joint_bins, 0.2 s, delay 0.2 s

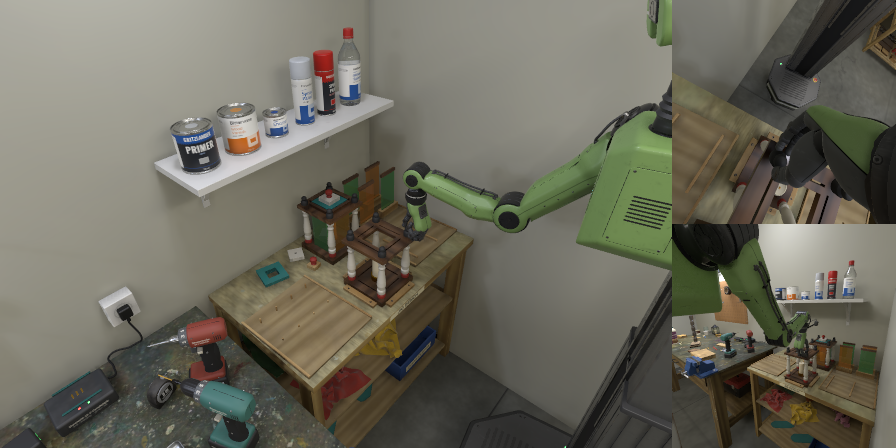R joints 35 -2 69 -106 -164, 590 -174 237, 55 -14 -82, -79 22 -57, 24, tips 15 25 124, 24 63 125, 6 65 125, -10 41 64. Torso joints 899. Base. Camera 141 854 1067, 48 -66 -58, -83 -56 -5

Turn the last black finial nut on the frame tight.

135 126 116 136 203 20 128 129 128 128 128 128 128 127 127 128 128 128 128 128 128 128
